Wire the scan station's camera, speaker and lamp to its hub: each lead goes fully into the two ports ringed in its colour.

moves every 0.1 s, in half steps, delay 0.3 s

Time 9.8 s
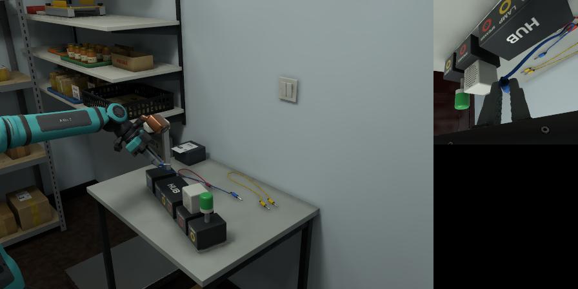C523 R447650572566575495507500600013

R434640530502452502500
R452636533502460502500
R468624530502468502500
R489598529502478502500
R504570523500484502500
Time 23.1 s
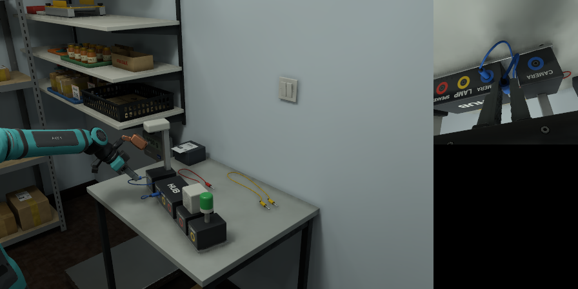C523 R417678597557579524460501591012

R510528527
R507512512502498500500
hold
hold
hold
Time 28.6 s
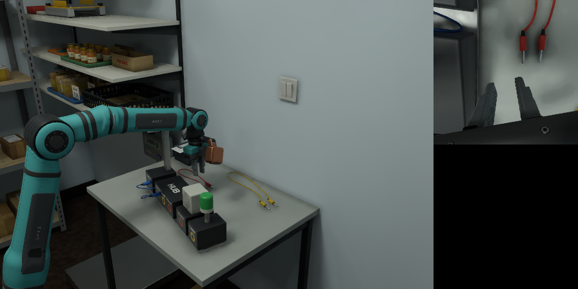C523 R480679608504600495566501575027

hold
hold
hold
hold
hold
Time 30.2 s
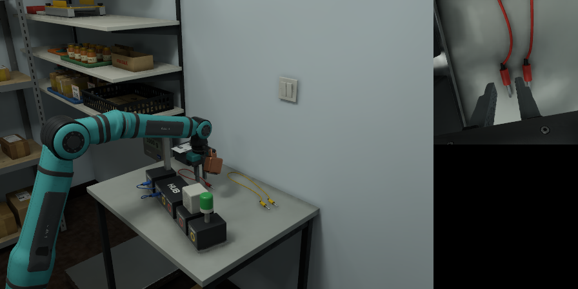C523 R481694622501600499577500564027

R498518499
R498508499
hold
R498498499500500500473
hold
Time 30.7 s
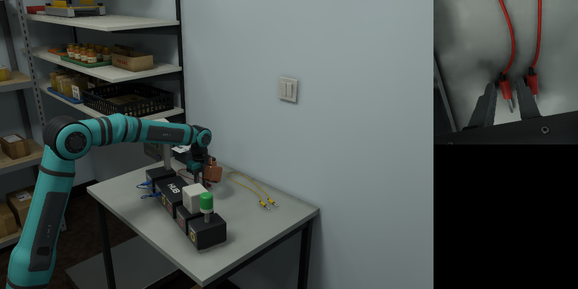C523 R481702622501600499577500564027

hold
hold
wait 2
R504472498500498500500
R509446495500496500500
R513412475502486501500
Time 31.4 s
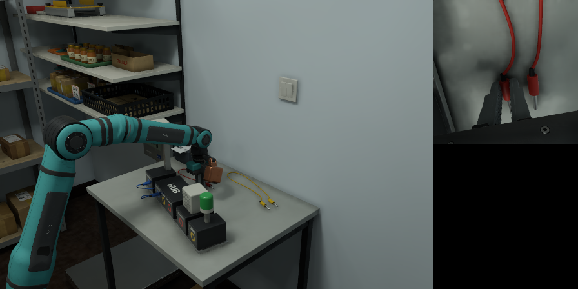C523 R481703622501600499577500564013

R511390449502476501500
R502382418503466503500
R491386393503458503500
R474402378503452503500
R457418369501448502500
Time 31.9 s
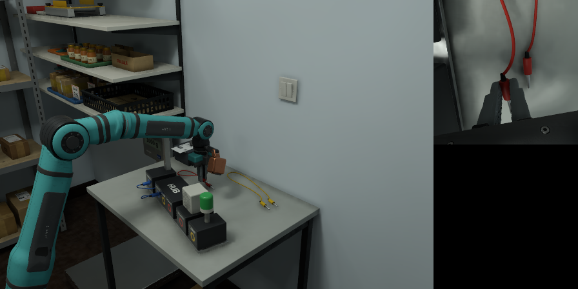C523 R483689617500600500571500570013

R433438368501444502500
R412456374500440500500
R392474387500438500500
R375488400497438499500
R361500418497436499500
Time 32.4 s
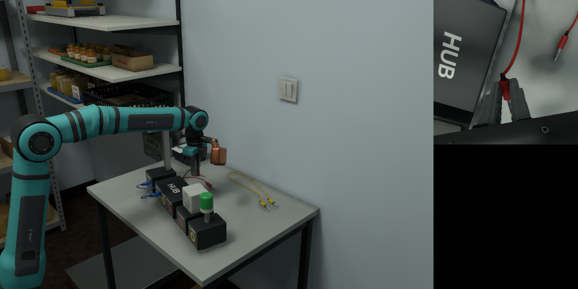C523 R476672593498600502543499590013

R354508432498436498500
R356520444498434498500
R368532449496434498500
R399554443488436495500
R437574432481442493500
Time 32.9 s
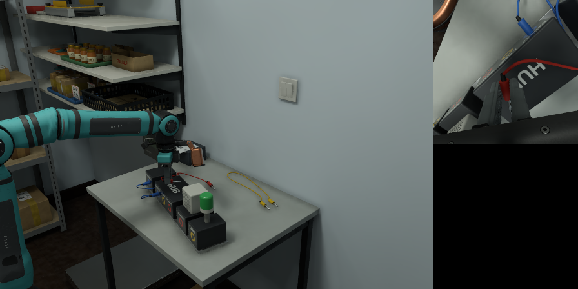C523 R450671574499600500500500600013

R482588428473452492500
R518590432471464491500
R538574455477476493500
R542554476485486495500
R530528490
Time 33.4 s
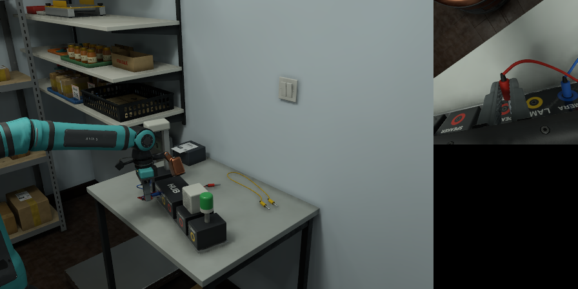C523 R435684562505599489460512591013

hold
hold
hold
hold
R502500501
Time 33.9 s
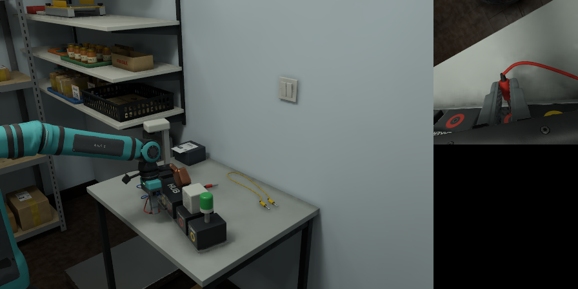C523 R441693558509598481453521586013

R505500503
R509500505
R512498507
R514498508
R518498508
R522498510
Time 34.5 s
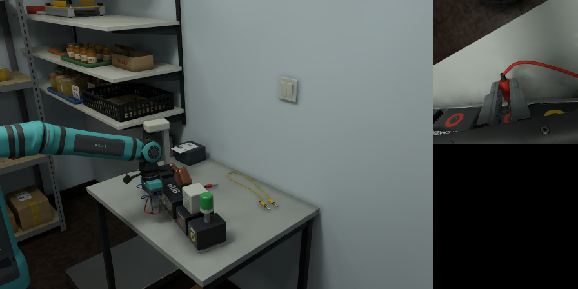C523 R442693558509598481453521586013

R526498515
R530498517
R530498517
R531498518
R533498519
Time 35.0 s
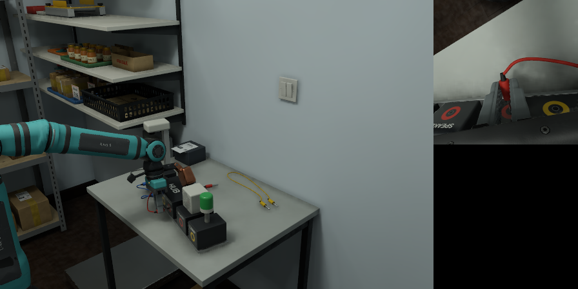C523 R446693560509598481453521586013

R528498516
hold
hold
hold
R505498503
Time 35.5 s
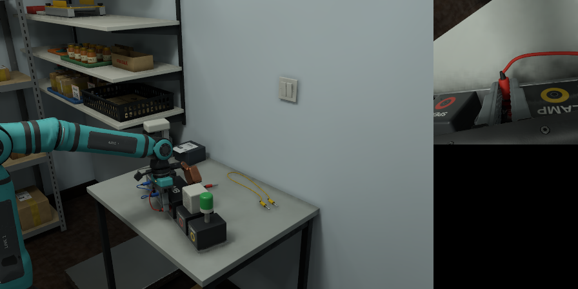C523 R451693563507598480453521586013

R500498500503498495518
hold
hold
R496498500
R494494499
R484472496503500499500
